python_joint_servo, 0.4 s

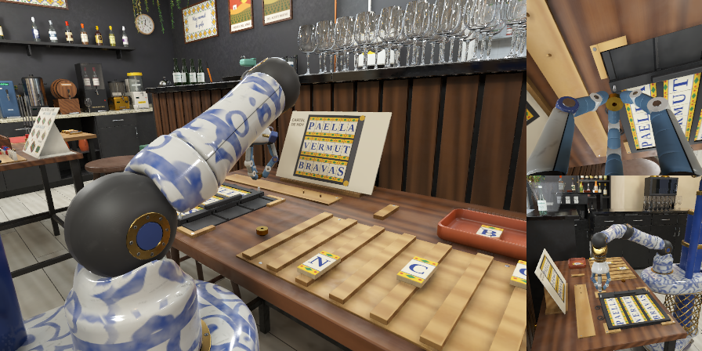R joints -4 64 71 58 -58 89 -78, 565 313 62, 0 1 -100, -71 70 0, 19, tips 0 -18 146, 15 9 146, -15 8 147. Torso joints 389. Base. Camera -63 -344 291, 68 69 -25, 70 -71 -4
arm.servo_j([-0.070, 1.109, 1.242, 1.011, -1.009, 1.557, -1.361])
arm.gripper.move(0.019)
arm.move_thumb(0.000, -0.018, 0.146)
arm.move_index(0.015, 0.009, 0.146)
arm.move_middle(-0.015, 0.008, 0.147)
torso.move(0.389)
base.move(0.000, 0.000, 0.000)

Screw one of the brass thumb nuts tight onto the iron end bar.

arm.servo_j([-0.052, 1.139, 1.246, 1.056, -1.036, 1.518, -1.337])
arm.gripper.move(0.005)
arm.move_thumb(0.000, -0.008, 0.142)
arm.move_index(0.002, 0.001, 0.139)
arm.move_middle(-0.001, 0.001, 0.139)
